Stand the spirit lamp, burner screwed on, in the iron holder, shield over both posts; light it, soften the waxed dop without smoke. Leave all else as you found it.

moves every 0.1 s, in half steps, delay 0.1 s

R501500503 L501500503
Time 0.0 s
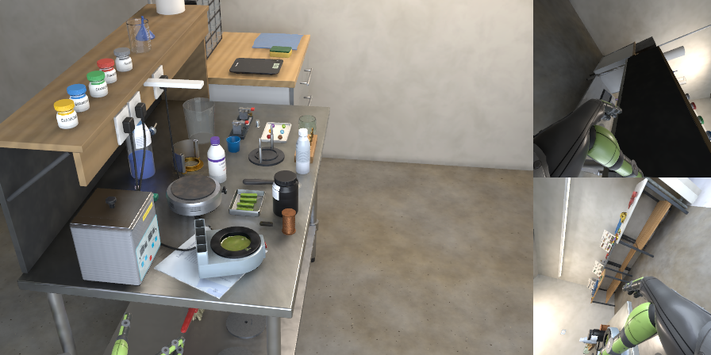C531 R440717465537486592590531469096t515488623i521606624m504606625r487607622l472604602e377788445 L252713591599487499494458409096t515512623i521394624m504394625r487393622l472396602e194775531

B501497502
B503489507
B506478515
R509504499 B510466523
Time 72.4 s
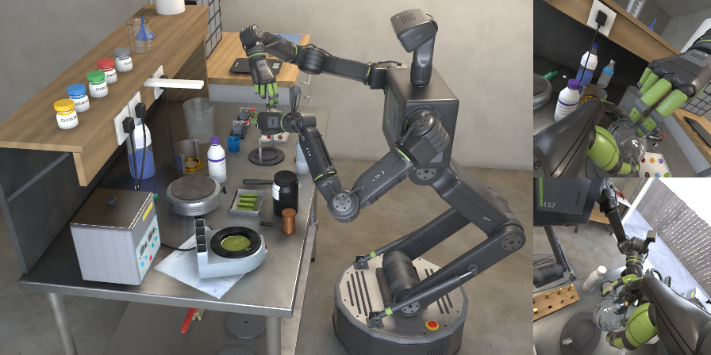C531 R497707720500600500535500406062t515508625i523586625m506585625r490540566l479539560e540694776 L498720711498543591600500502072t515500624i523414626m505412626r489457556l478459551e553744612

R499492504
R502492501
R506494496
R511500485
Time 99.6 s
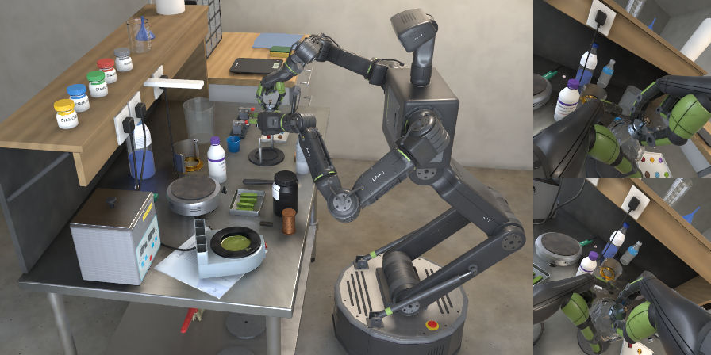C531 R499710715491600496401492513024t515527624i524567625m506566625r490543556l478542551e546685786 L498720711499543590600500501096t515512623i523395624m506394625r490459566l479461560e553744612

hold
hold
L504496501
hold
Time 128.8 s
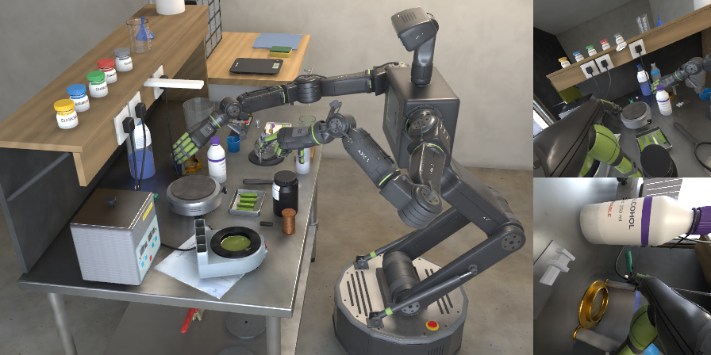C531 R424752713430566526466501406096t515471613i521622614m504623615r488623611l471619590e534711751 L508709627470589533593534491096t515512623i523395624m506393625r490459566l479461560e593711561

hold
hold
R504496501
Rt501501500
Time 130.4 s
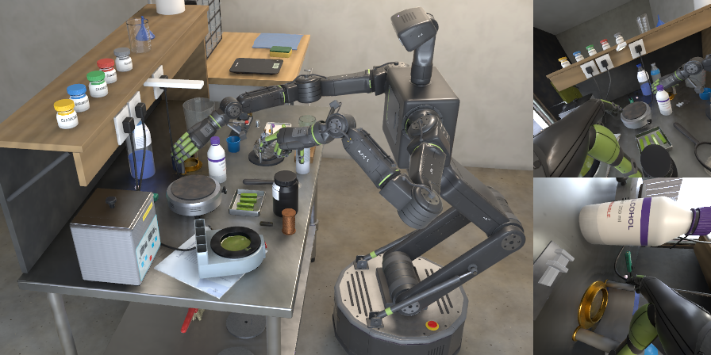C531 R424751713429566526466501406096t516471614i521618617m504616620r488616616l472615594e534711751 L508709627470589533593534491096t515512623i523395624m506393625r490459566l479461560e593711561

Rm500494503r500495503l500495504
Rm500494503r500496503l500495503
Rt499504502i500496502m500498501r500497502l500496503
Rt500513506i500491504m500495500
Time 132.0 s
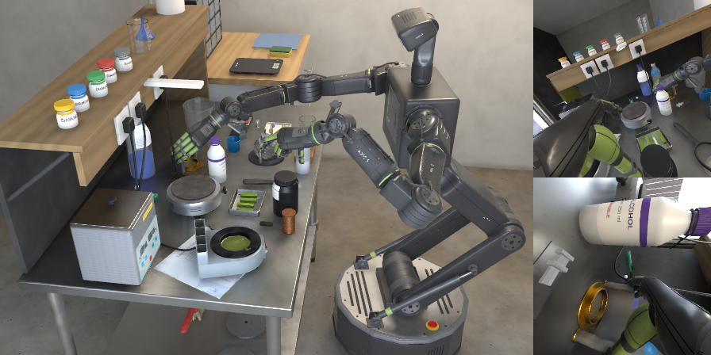C531 R424751713429566527466501406096t516481619i521614619m504610624r487606621l472604603e534711751 L508709627470589533593534491096t515512623i523395624m506393625r490459566l479461560e593711561

hold
Rt498517504m501485502r501496501
hold
hold
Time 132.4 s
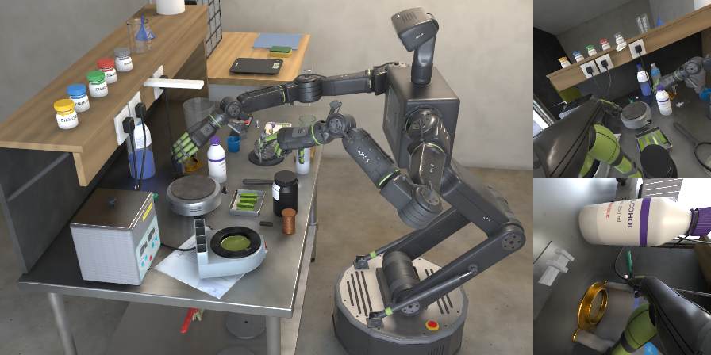C531 R424751713429566527466501406096t516480619i521614619m504610624r487606621l472604603e534711751 L508709627470589533593534491096t515512623i523395624m506393625r490459566l479461560e593711561

Rt498516503i499483505
hold
hold
hold
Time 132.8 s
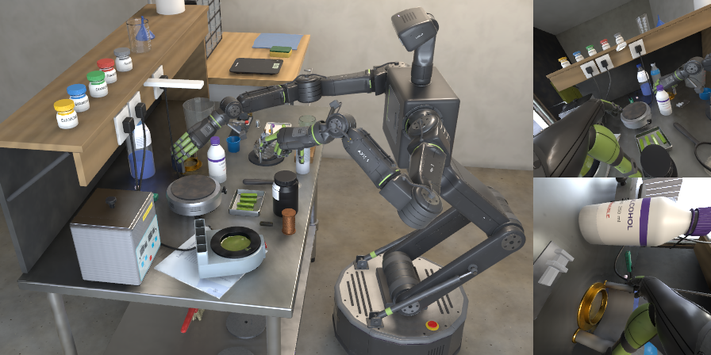C531 R424751713429566527465501406096t516480619i521614619m504610624r487606621l472604603e534711751 L508709627470589533593534491096t515512623i523395624m506393625r490459566l479461560e593711561

R501498503t497514503i498483505r501495502 L499500508
R502488501 L492512537498504499500
R504472501 L485526571499506497500
R508452501 L481532588497506497500
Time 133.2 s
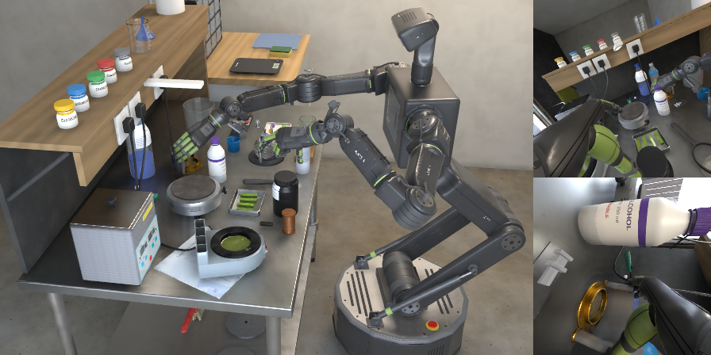C531 R424749713430566526465501406096t517480619i521614619m505609624r487604623l472604603e534710752 L506712634472590534594533489096t515512623i523395624m506393625r490459566l479461560e586715564

R516438503e501462534 L483532589496506499500
R540442505 L483528581496506499500
R564454511 L486526571498504499500
R580462512 L484524573498504499500
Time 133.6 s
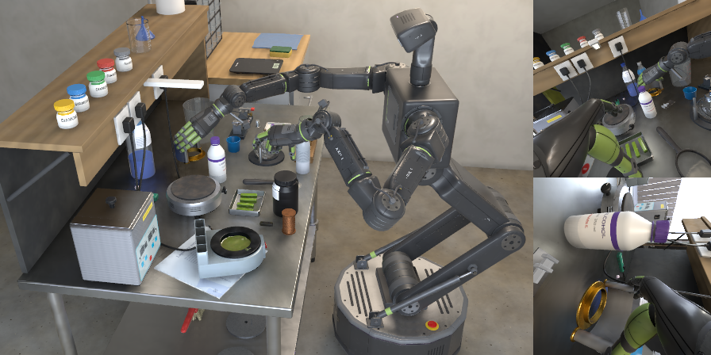C531 R431739714429566526466501406096t517480619i521614619m505609624r487604623l472604603e536702765 L502719651475591533594532484096t515512623i523395624m506393625r490459566l479461560e570721574

R588460515500502500500 L482530578496506499500
R596458516 L479532586496506499500
R597456518 L479532588499506497500
R597454518501502498500t495515503i499483505m500484502r502497501 L481532588499506497500
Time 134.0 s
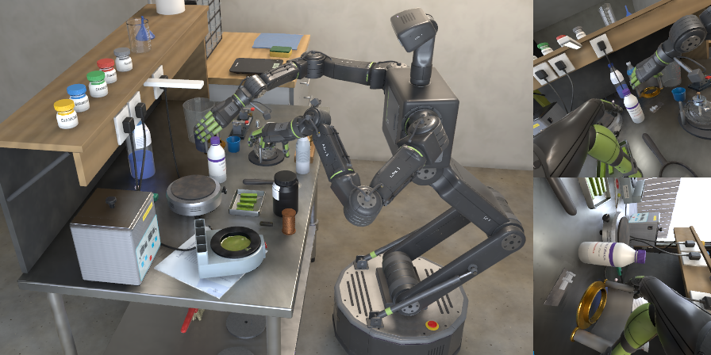C531 R451731717429565527465500406096t517480619i521614619m505609624r487604623l472604603e543698783 L497726669478592532593530480096t515512623i523395624m506393625r490459566l479461560e558726587

R595452519e537474559 L481534587496506499500
R595454519e537474553 L485526569e467508554
R594454523500502500500e540476551 L492512535
R594456521
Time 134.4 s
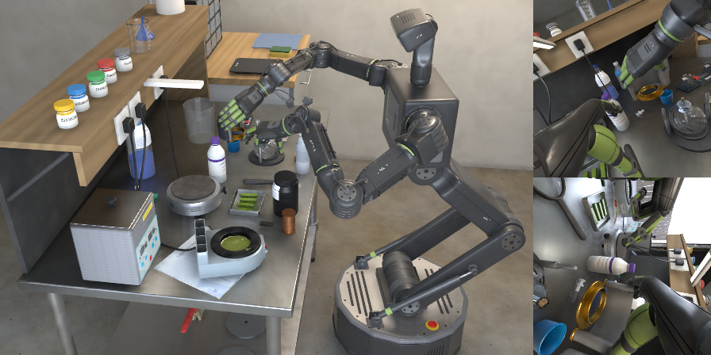C531 R471722722430566528464500407096t517480619i521613619m505609625r488604623l472604603e551693795 L494732683479593531593528476096t515512623i523395624m506393625r490459566l479461560e551728598

R599464519501504498500
R592474514501506498500 L503496497500502500500
R575492508503506499500 L503498499
R551508505 L501498498500500500500
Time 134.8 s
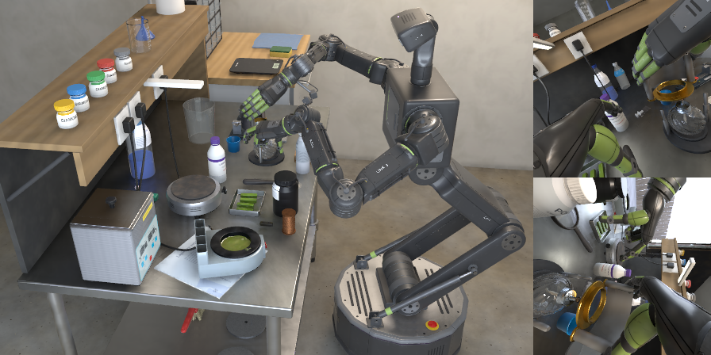C531 R488717725431566529461500408096t517480619i522613619m505609625r488604623l472604603e557691802 L494732683480593531593528476096t515512623i523395624m506393625r490459566l479461560e552729598

R523520501
R506522500500502500500
hold
R503500499
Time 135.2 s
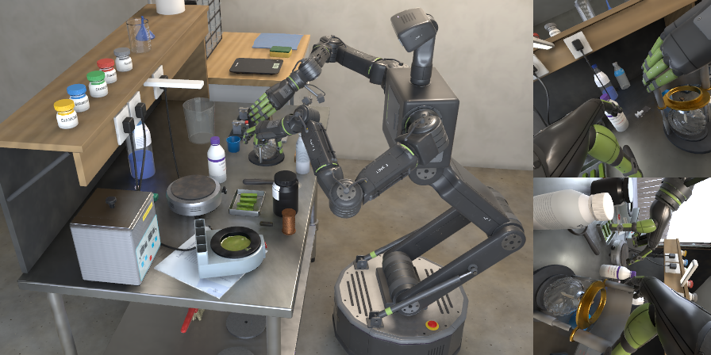C531 R492722725432566531460501409096t517480619i522613619m505609625r488604623l472604603e559693804 L494732683480593531593528476096t515512623i523395624m506393625r490459566l479461560e552729598

hold
hold
hold
hold
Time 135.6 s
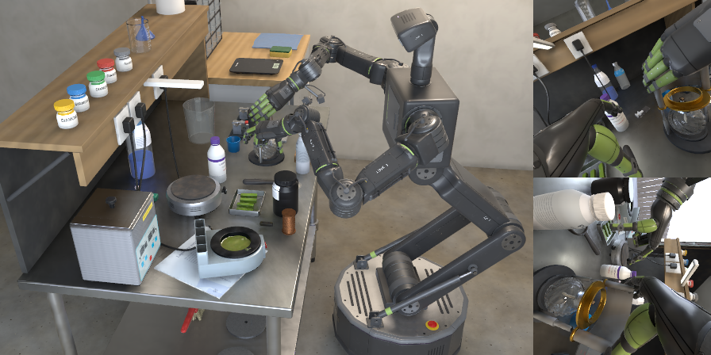C531 R492722725432566531460501408096t517480619i522613619m505609625r488604623l472604603e559693804 L494732683480593531593528476096t515512623i523395624m506393625r490459566l479461560e552729598

R501496496t494515503r503497500 L501498498
hold
hold
hold
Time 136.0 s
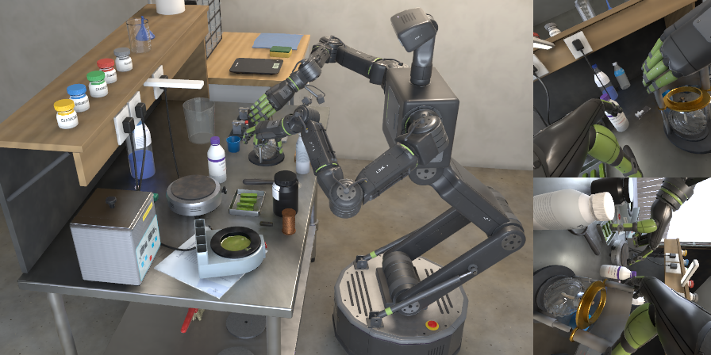C531 R492722725432566531460501408096t517480619i522613619m505609625r489604623l472604603e558693803 L494732683480593531593528476096t515512623i523395624m506393625r490459566l479461560e552729598

L503498499
hold
hold
hold
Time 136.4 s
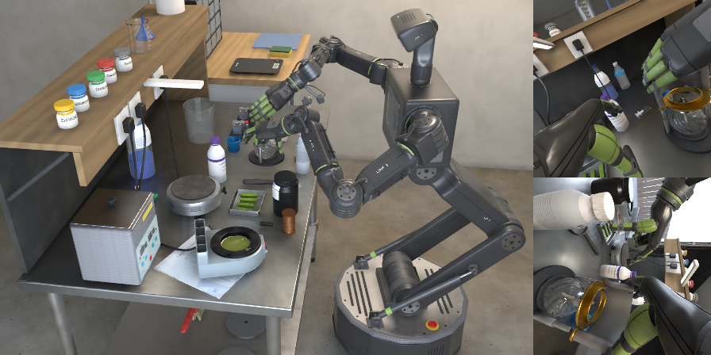C531 R492722725432566531460501408096t517480619i522613619m505609625r489604622l472604603e558693803 L494732683480593531593528476096t515512623i523395624m506393625r490459566l479461560e552729598

hold
hold
hold
hold
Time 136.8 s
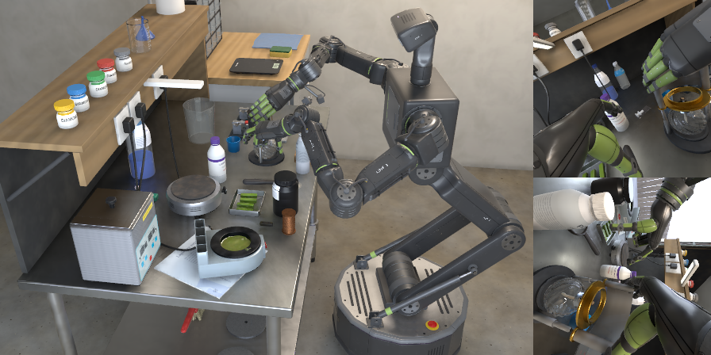C531 R492722725432566531460501408096t517480619i522613619m505609625r489604622l472604603e558693803 L494732683480593531593528476096t515512623i523395624m506393625r490459566l479461560e552729598

hold
hold
hold
hold
